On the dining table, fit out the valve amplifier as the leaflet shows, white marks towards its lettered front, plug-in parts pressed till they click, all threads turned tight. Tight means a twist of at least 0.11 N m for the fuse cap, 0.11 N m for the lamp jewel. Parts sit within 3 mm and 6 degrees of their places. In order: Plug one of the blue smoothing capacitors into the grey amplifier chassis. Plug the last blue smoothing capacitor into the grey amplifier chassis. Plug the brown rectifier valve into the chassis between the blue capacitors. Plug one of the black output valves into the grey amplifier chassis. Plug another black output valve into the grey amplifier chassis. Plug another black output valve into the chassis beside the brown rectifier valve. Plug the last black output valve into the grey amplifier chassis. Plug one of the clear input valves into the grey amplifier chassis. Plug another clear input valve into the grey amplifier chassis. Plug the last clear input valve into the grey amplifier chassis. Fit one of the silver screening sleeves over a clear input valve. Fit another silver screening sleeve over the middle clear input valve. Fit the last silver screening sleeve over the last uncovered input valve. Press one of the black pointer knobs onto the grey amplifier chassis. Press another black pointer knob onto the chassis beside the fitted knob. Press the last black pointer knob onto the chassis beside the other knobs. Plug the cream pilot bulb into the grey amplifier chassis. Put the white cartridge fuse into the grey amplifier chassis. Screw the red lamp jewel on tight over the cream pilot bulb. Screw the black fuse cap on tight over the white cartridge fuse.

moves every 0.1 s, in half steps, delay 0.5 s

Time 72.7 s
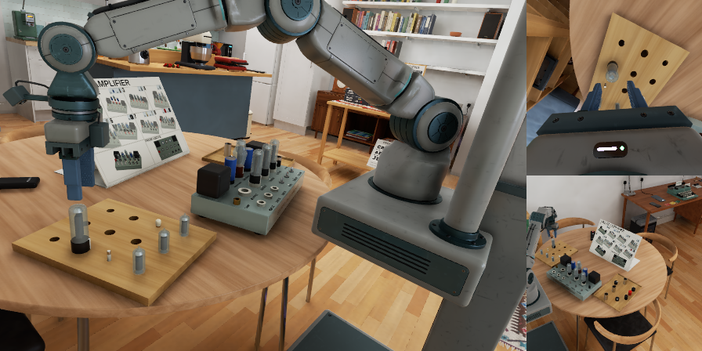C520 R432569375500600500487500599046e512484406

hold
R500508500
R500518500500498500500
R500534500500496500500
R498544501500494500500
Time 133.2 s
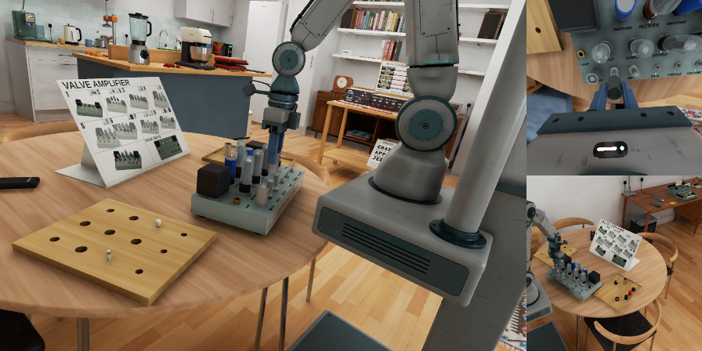C520 R517563434500600500533500594026e571434431

R500532500
R500534500
R502532499
R500528500
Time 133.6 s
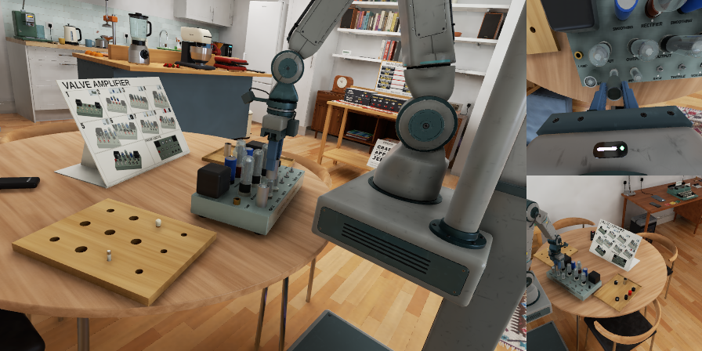C520 R517567434500600500533500594026e566435433

R501522502
R501516502
R500512500
R500510500
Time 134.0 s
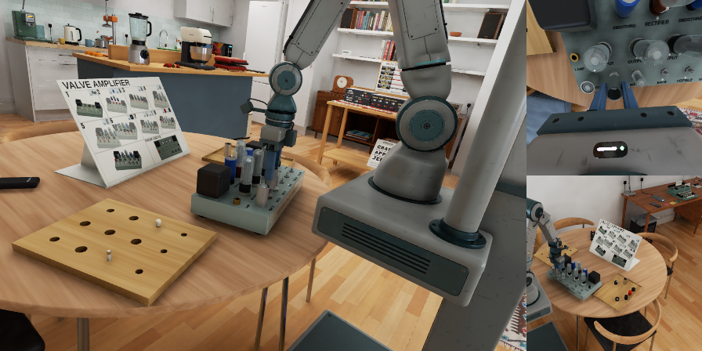C520 R517573434500600500533500594026e561437434

R500510500
hold
hold
hold
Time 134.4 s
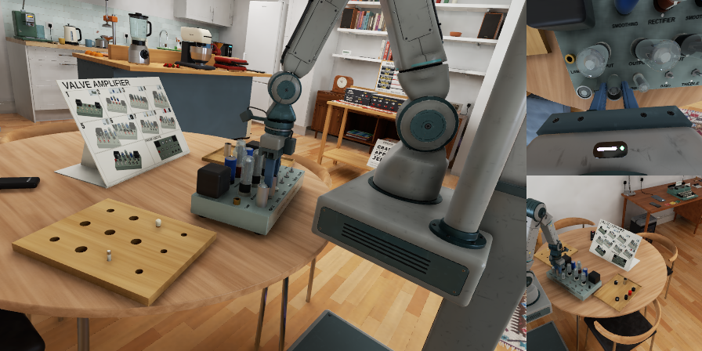C520 R517578434500600500533500594026e556440435

hold
R500504500
R500510500
R500512500
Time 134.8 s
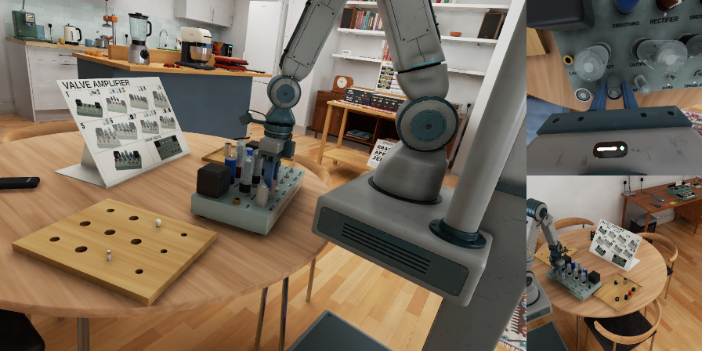C520 R517579434500600500533500594026e554441435

R500514500
R500516500
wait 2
R503504500
R503498500
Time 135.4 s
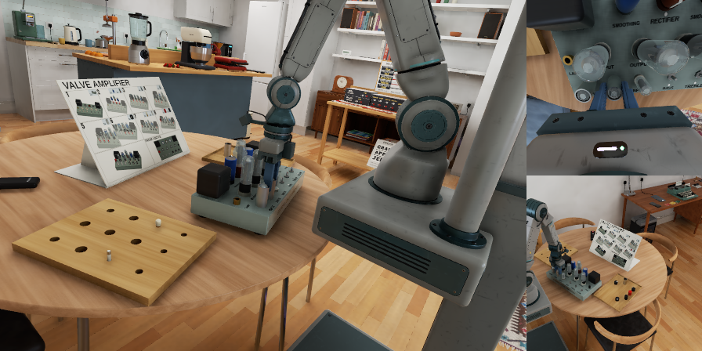C520 R517580434500600500533500594026e553441435

R503496500
hold
hold
R500500500
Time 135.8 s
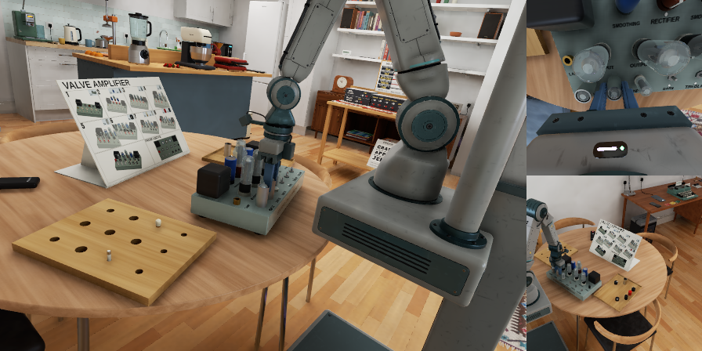C520 R517580434500600500533500594026e553441435

hold
hold
hold
R500500500500500500511
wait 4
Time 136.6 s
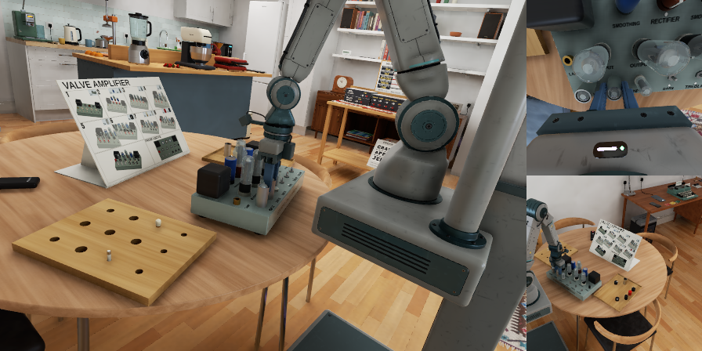C520 R517580434500600500533500594026e553441435

hold
R503486500
R503470500
R501444502
R496424505499500498507
R490402520
R485392539
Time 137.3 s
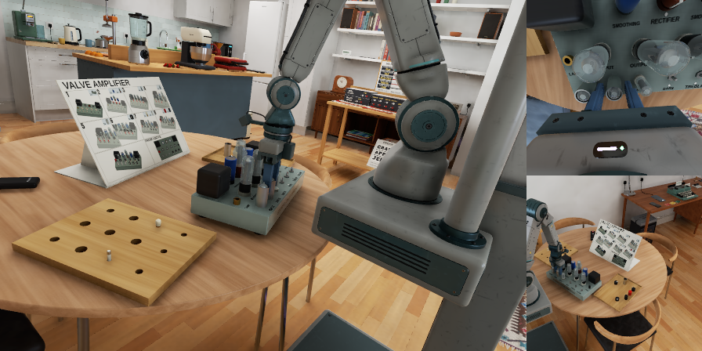C520 R517580434500600500533500594037e553441435

R476406570
R468434596
R461472616
R459498626
